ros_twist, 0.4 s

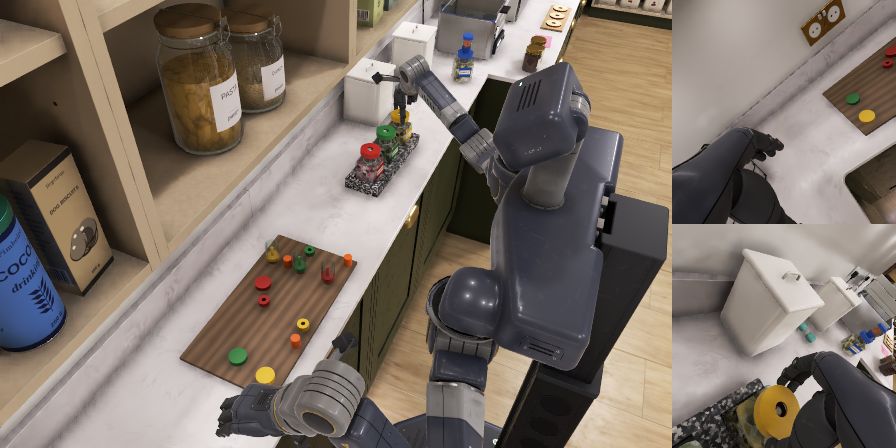R 516 -682 130, 0 0 -100, 43 -90 0, 57, tips 10 10 124, 25 82 125, 7 83 126, -10 40 59, -22 40 53. L 299 456 259, 0 0 -100, -100 0 0, 96, tips 15 12 123, 21 -106 124, 4 -106 125, -13 -107 122, -28 -104 102. Base. Camera 37 760 1047, 32 -66 -68, -90 -44 0

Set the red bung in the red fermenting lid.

right_twist: {linear: {x: 0.000, y: 0.001, z: 0.000}, angular: {x: 0.00, y: 0.00, z: 0.00}}
right_gripper: {position: 0.068}
right_thumb: {thumb_x: 0.012, thumb_y: -0.009, thumb_z: 0.000}
right_index: {index_x: -0.001, index_y: 0.012, index_z: 0.000}
right_middle: {middle_x: 0.000, middle_y: 0.010, middle_z: 0.000}
right_ring: {ring_x: 0.000, ring_y: 0.000, ring_z: 0.007}
right_little: {little_x: -0.002, little_y: -0.001, little_z: 0.011}
left_twist: {linear: {x: 0.000, y: 0.001, z: 0.000}, angular: {x: 0.00, y: 0.00, z: 0.00}}
left_gripper: {position: 0.096}
left_thumb: {thumb_x: 0.000, thumb_y: 0.000, thumb_z: 0.000}
left_index: {index_x: 0.000, index_y: 0.000, index_z: 0.000}
left_middle: {middle_x: 0.000, middle_y: 0.000, middle_z: 0.000}
left_ring: {ring_x: 0.000, ring_y: 0.000, ring_z: 0.000}
left_little: {little_x: 0.000, little_y: 0.000, little_z: 0.000}
cmd_vel: {linear: {x: 0.000, y: 0.000}, angular: {z: 0.000}}
